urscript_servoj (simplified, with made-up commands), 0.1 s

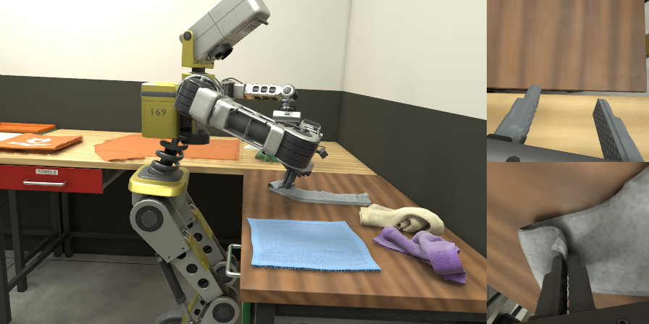R joints 69 30 -83 108 88 -75 44, 342 -8 824, -20 34 -92, 46 -79 -40, 4. L joints 82 79 -82 108 115 -83 -75, 368 291 919, -10 -46 -88, -98 22 0, 55. Torso joints 354. Base. Camera 134 -1266 1184, 5 97 -22, 100 -4 5
right: servoj([1.1987, 0.5303, -1.4502, 1.8907, 1.5381, -1.3098, 0.7714])
right: rq_move(245)
left: servoj([1.4298, 1.3712, -1.4264, 1.8848, 2.0154, -1.4466, -1.3100])
left: rq_move(127)
set_torso([0.354])
set_base([0.000, 0.000, 0.0000])

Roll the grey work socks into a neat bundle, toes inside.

right: servoj([1.2447, 0.4807, -1.4940, 1.9108, 1.4598, -1.3681, 0.8669])
right: rq_move(220)
